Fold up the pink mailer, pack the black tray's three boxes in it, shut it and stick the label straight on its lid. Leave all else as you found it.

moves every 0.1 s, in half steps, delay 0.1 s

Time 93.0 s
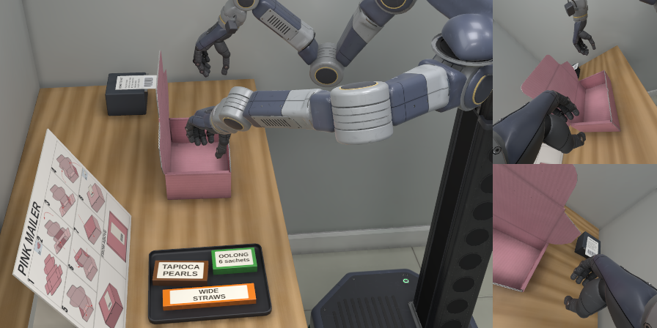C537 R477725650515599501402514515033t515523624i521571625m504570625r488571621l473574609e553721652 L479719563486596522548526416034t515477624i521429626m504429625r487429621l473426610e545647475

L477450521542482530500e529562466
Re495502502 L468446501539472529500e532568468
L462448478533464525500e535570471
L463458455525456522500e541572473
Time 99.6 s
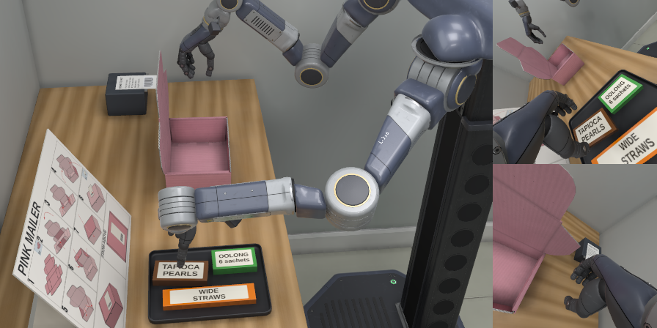C537 R467725648515599501402514514033t515523624i521571625m504570625r488571621l473574609e543721650 L465746504488599501499500400067t515494624i521413626m504413625r487412622l473410609e543688475

hold
hold
L501498502
L501498502
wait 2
L502530499
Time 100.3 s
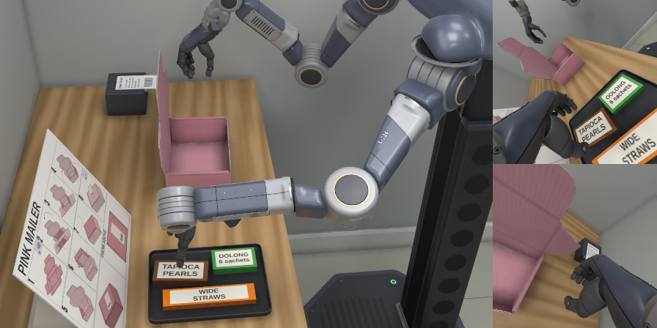C537 R467725648515599501402514514033t515523624i521571625m504570625r488571621l473574609e543721650 L465746504488599501499500400067t515494624i521413626m504413625r487412622l473410609e543688475

L500560500
L500562500497500499500
L500550500
L503538501
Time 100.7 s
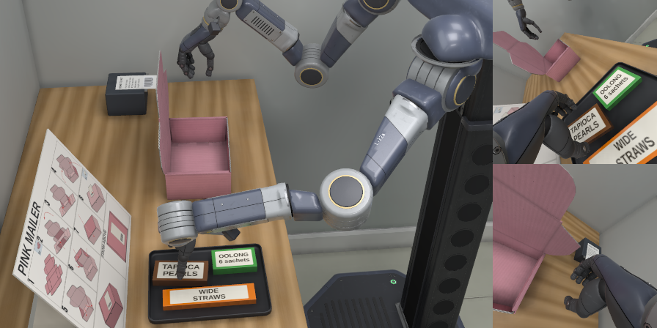C537 R467725648515599501402514514033t515523624i521571625m504570625r488571621l473574609e543721650 L464759504488599500499499400067t515494624i521413626m504413625r487412622l473410609e541692480

L503528501
L503516501
L503504501
hold
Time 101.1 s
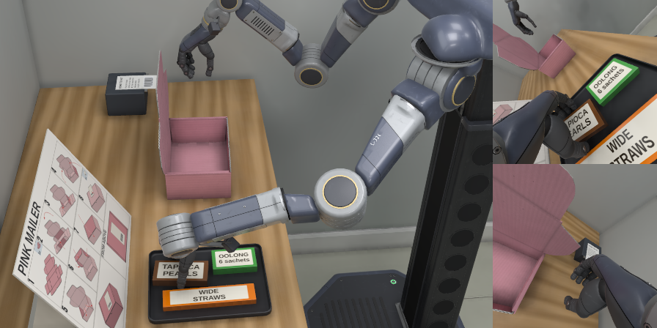C537 R467725648515599501402514514033t515523624i521571625m504570625r488571621l473574609e543721650 L464763504488599499499499400067t515494624i521413626m504413625r487412622l473410609e540694481

Lt500496500i500503500m500504500r500504500l500506501
Lt500495500m500505500r500505500
Lt500495500i500504500m500505500r500505500l499505500
Lt500496500i500504500m500505500r500505500l499503500
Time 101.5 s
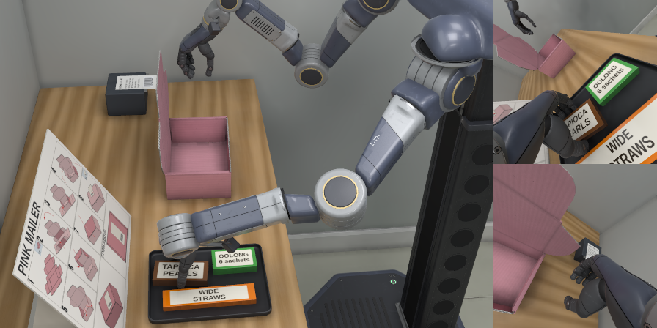C537 R467725648515599501402514514033t515523624i521571625m504570625r488571621l473574609e543721650 L464763504488599499499499400058t515490624i521417626m504418625r487417622l473416609e540694481

Lt500496500i500504500m500505500r500505500l500504500
Lt500501500i500504500m501500500r500505500l500504500
Li500505500r500501500l500504500
Lt500497500i500501500m500501500l500503500
Lt501487499i500503499m500504499r500501500
